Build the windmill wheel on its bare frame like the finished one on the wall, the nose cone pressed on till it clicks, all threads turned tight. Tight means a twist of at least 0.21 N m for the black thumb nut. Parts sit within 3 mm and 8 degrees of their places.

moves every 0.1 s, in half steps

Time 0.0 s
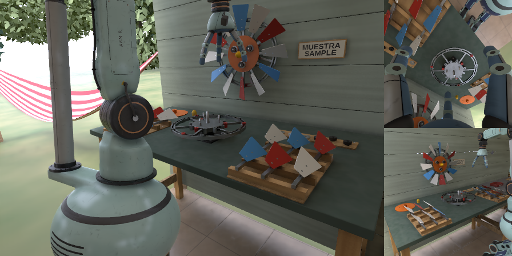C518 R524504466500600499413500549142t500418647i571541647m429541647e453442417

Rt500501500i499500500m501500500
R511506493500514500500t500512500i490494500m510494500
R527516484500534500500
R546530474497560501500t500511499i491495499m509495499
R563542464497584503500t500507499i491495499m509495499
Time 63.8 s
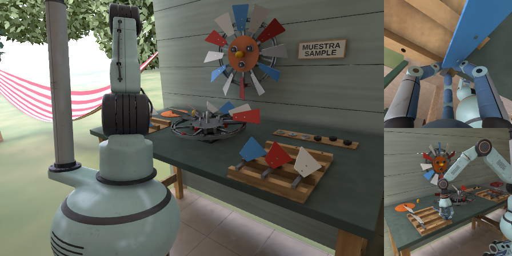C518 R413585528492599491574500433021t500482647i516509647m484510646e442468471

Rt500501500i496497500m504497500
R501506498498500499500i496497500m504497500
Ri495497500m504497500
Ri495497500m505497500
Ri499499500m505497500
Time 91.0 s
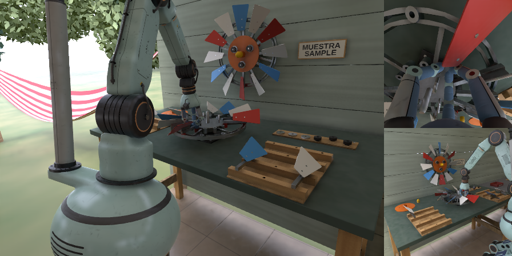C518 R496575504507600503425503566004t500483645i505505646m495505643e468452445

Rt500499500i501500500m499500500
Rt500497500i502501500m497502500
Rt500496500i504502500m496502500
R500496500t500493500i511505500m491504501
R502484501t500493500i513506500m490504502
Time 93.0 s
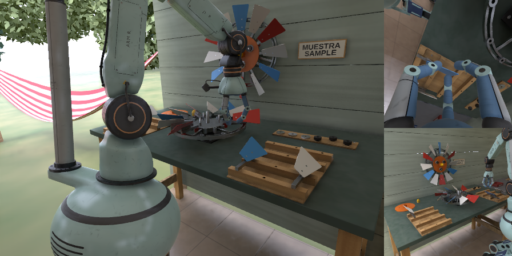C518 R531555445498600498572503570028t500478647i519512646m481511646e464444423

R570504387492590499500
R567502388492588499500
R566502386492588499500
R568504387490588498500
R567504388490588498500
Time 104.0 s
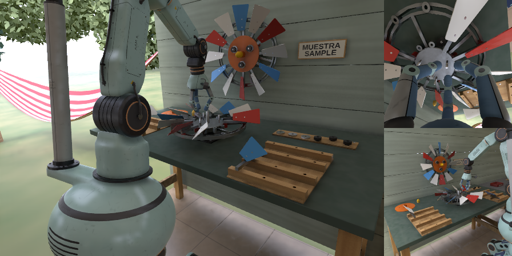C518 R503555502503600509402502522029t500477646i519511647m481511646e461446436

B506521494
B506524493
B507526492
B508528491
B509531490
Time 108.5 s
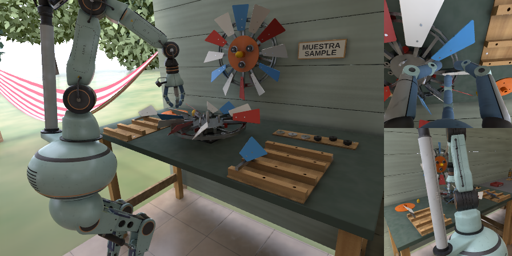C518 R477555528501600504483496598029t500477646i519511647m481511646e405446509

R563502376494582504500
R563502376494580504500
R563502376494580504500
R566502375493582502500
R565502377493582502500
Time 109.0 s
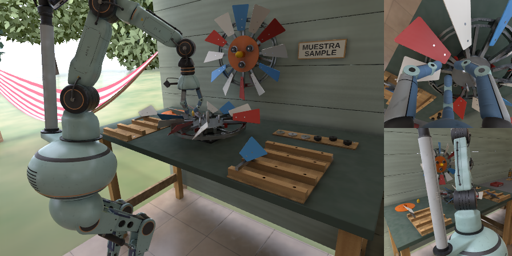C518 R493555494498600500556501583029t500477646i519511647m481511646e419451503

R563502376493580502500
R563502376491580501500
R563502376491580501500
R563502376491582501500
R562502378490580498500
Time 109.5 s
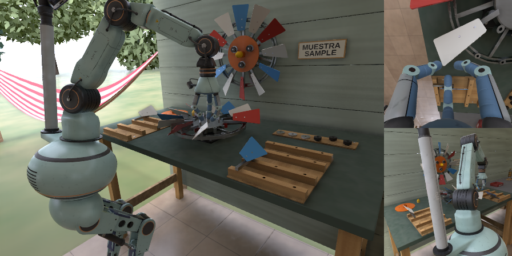C518 R510555460495600496598506521029t500477646i519511647m481511646e437461489

R562502380491578497500
R563502376491580497500
R562506378491578497500
R558520389491574497500
R550538406491564497500
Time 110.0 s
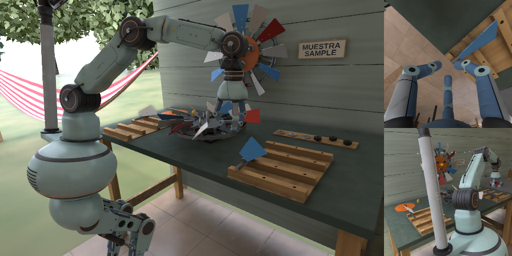C518 R526557428492599493586503450029t500477646i519511647m481511646e454482470

R534564436493542497500
R517580472496518499500
R505574493
R500556500
R502530501499500497500
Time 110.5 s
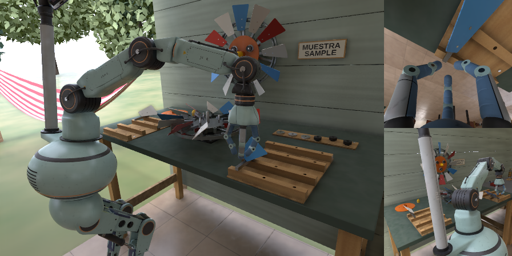C518 R531574419491599491575501433029t500477646i519511647m481511646e460496463

hold
R499500502500500500500
hold
hold
hold
R499520502499500502500
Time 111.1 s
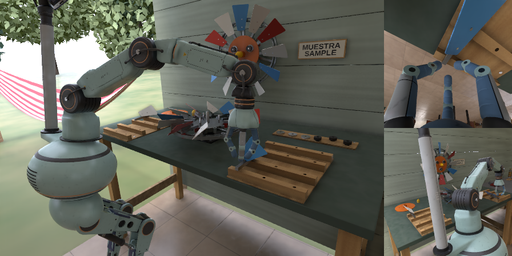C518 R531576419492599491574500433029t500477646i519511647m481511646e460496463

R499538504497500501500
R500542504
R502534505t500504500i496497500m504498500
R501522503
Rt500504500i496497500m504498500
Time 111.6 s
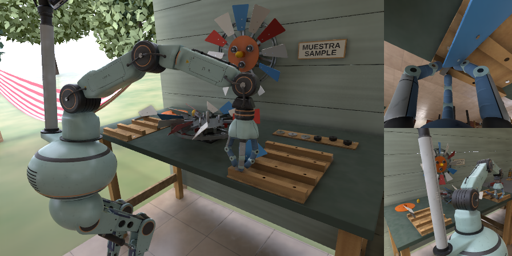C518 R531585420491599490574500433023t500480646i517510647m483510646e462499464

Rt500504500i495498500m504498500
Rt500504500i495498500m504498500
Rt500504500i495497500m504497500
Rt500499500i495496500m504497500
Ri495496499m500499500
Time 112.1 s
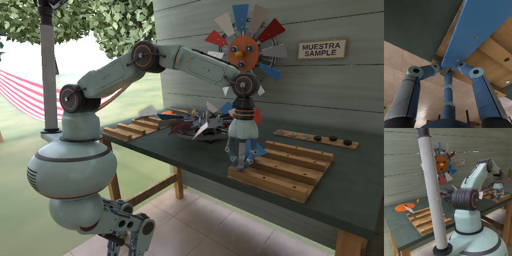C518 R531584420491599490574500433015t500482647i512508648m488508647e462499464

Ri494496499
Ri494495499
Ri494495499
Rt500506498i492493494m508495496
R498504499t500518491i478485482m523487485
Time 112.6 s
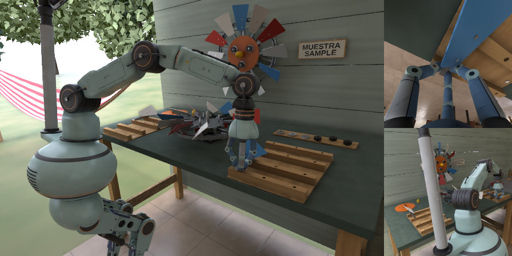C518 R531584420491599490574500433012t500481646i506506648m488507646e462499464

Rt500529483i468479467m533481472
R498500499499500502500t500531480i466478464m530481472
R499488497m530481471
R499474497
R498462499
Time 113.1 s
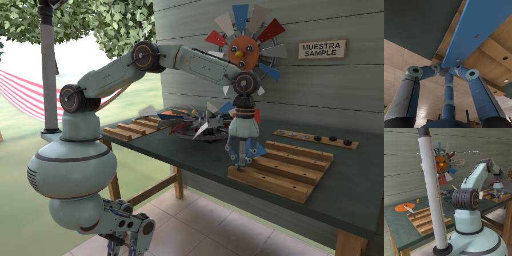C518 R531583420491599490574500433004t500484645i505505646m495506643e462499464

R498454499
R500442500
R502432501
R502438501
R500452500
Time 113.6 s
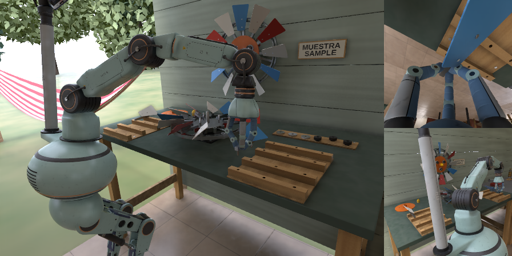C518 R531567420491599490574500433004t500484645i505505646m495506643e459494464

R500476500
R500492500
hold
hold
hold
R499476502501516496500
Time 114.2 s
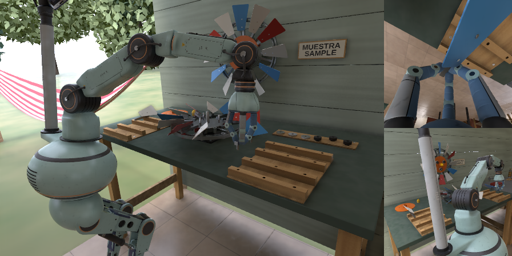C518 R531564420491599490574500433004t500484645i505505646m495506643e459494464

R498454510500536494500
R494448538501560492500
R489456570502578490500
R483472598503584493500
R479490618505586493500
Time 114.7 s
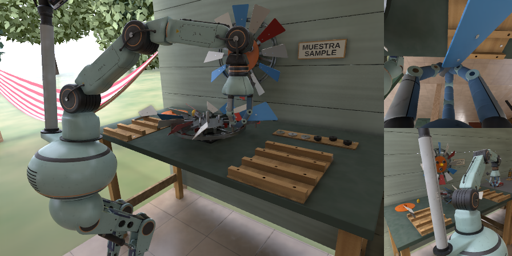C518 R529553434494600495525497403004t500484645i505505646m495506643e454481472

R480500623505586493500
R478498622504584495500
R477498624506586496500
R478500622506586496500
R480500623507586498500
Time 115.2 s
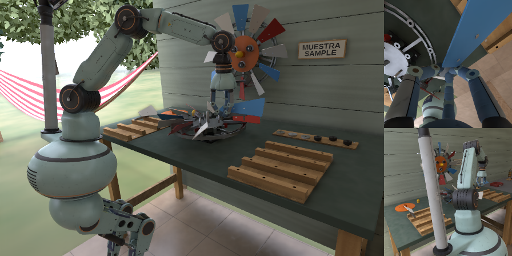C518 R523553468498600502448500414004t500484645i505506646m495506643e444467489

R479500625508586501500
R479506618508584501500
R482518604508574501500
R488546568506550500500
R494568528504522501500
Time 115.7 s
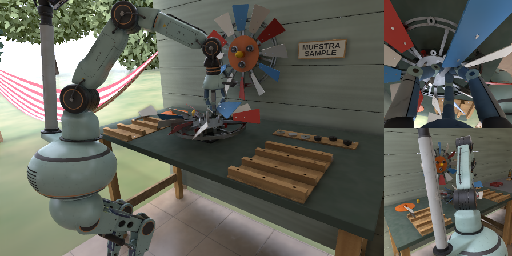C518 R518558496502600508406504466004t500484645i505506646m495506643e438462500

R500566506
R502548501
R500526500
hold
hold
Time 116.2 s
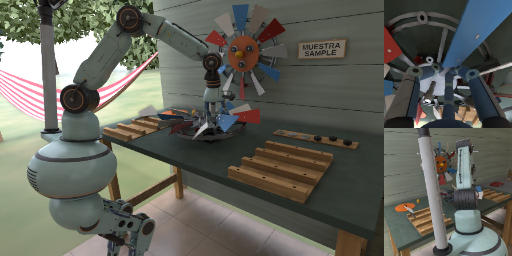C518 R518569497501600509405504469004t500484645i505506646m495506643e442465501

hold
hold
R496508499498500499500
R494514498497500501500
R496516499
R499518497
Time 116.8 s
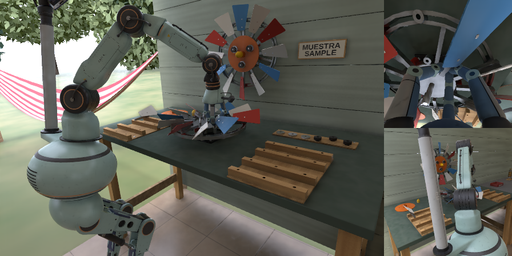C518 R518571497501600508405503469004t500484645i505506646m495506643e442466501

R498520499
R500520500
R500514500
hold
hold
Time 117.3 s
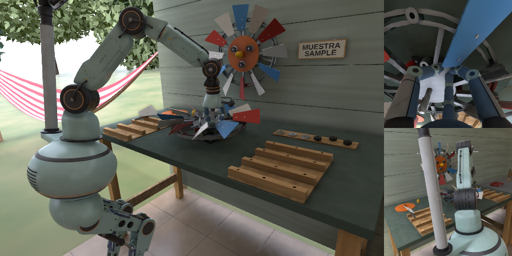C518 R518575497501600508405503469004t500484645i505505646m495506643e444467501

hold
Rt500515492i481487485m516489488
R500498500t500499500i499500500m501500500
Rt500498500i502501500m498501500
Rt500497500i503502500m497502500
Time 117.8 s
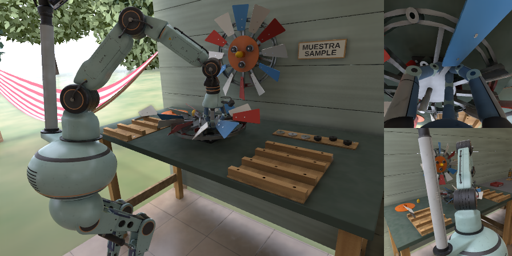C518 R517575497501600508405503469009t500481646i507507647m493507644e444467501

Rt500494500i510505499m492504500
R500496500t500492501i511505500m490504502
R499482502t500494501i510504500m490503502
R498464506t500501501m493502502
R498438506i503500500
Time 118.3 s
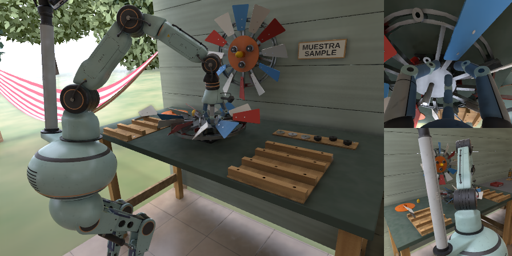C518 R517569498501600508405503469029t500475647i518512646m482511646e442465501

R495418509500496500500
R468424529498482499500
R437446555497466501500
R414472577496454500500
R405492584496446500500
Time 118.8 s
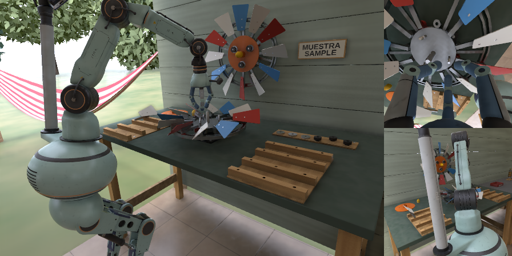C518 R503555511500600505417503444028t500477647i519511646m481511646e427455506

R399500588497442501500
R396500589497442501500m499500500
R398500590497442501500
R396502589497442503500
R397502588499444504500
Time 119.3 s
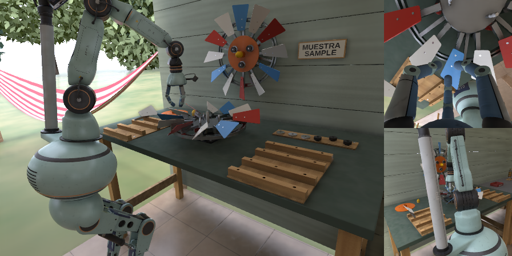C518 R474555535498600500459499409029t500477647i519511646m481511646e408447511

R396500589499442504500
R399500588499444504500
R398500590498444506500
R397500592500442506500
R396502591500442506500
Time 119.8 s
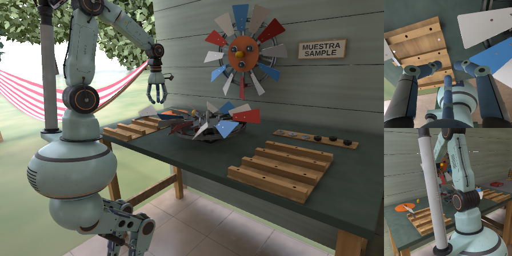C518 R447555559496600496512497401029t500477647i519511646m481511646e398445511

R396502589500442506500
R396502591499442508500
R397500592501444509500
R401504589501444509500
R405520584501448509500
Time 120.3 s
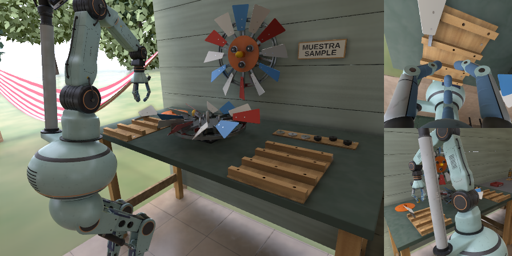C518 R419556582494599491561497421029t500477647i519511646m481511646e397446518

R420542571502458507500
R448568547502472505500
R477584521
R493574506501498503500
R499554502
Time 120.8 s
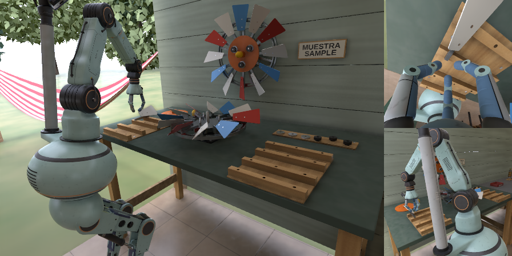C518 R410573591492599490574499433029t500477647i519511646m481511646e399453533

R500530500
hold
hold
hold
hold
R506520502500498500500
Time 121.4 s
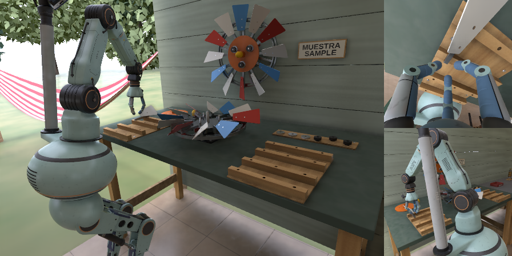C518 R410576591492599491574500433029t500477647i519511646m481511646e400454535

R509540503
R509546505
R505538504t500506500i496498500m503498500
R502522501
R500510500t500506499i496498500m504498500
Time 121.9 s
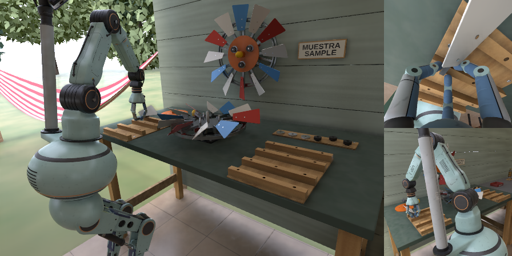C518 R411585592492599491575500433023t500481647i517510647m482510646e402458541

R501504498498500499500t500506500i496497500m504498500
Ri496497500m504498500
R501504498t500500499i496497500m504498500
Rt500499499i495496500m504497500
Ri495496499m504497500
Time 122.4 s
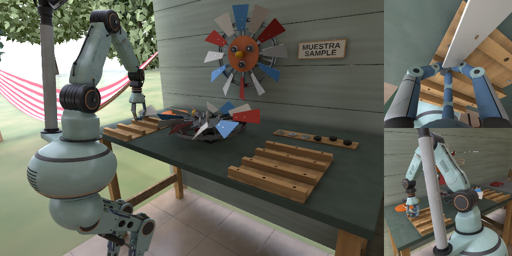C518 R411585592492599490575500433016t500482647i512508647m487508647e402458542

Ri497497499m504497500
Ri500499499m505497499
Rm505496499
Rm505496499
Rm505496499
R500504500m505496499
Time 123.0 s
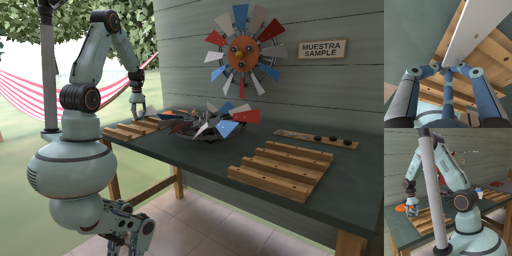C518 R411585591492599490575500433012t500481647i511507647m491506648e402458542

R500502500t500512495i486491492m515490490
R500490500t500523487i473484479m528483476
R500476500t500532479i466480467m534478463
R500464500i468481469m532479467
R500458500m532479466
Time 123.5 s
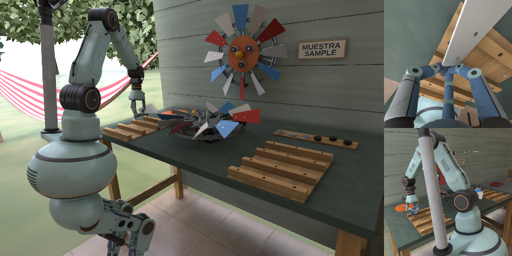C518 R411579591492599490575499433004t500483645i506505644m496505645e401456539

R500442500t500530481
R500432500
R500436500
R500452500
R499476502
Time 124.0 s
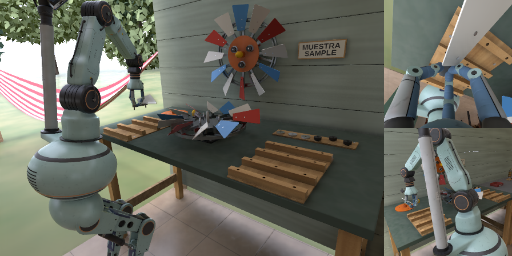C518 R411564591492599490575499433004t500483645i506505644m496505645e399451530

hold
hold
R500500500
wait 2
R503474499501512498500
R509448493501526496500
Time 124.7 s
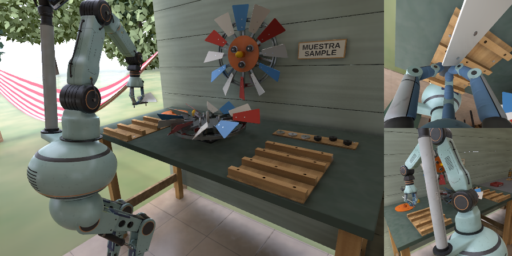C518 R412560591492599491570499429004t500483645i506505644m496505645e398450529

R536444471501538496500
R568452449500546496500
R592472430500544496500
R604490421500540496500
R609498419500538496500
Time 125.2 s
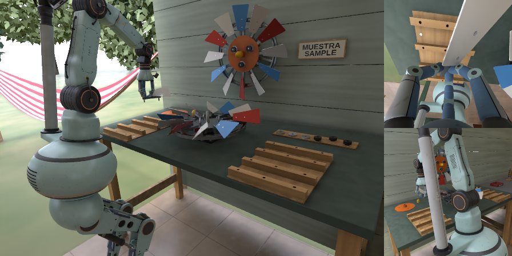C518 R433552575492600494538498407004t500483645i506505644m496505645e398446516

R609502419500536496500
R612502418500536496500
R610502417500538496500
R610500417498538495500
R610500415498538495500
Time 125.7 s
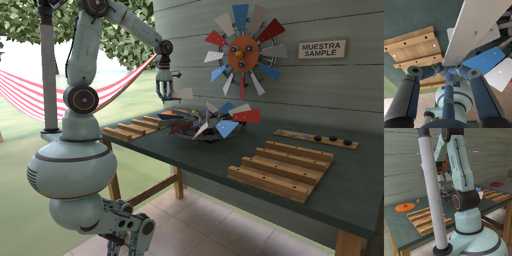C518 R462552553493600497503497400004t500483645i506505644m496505645e402446513

R610502417500536496500
R612502418500536496500
R612502418500538496500
R610502415500538496500
R607502418499536497500
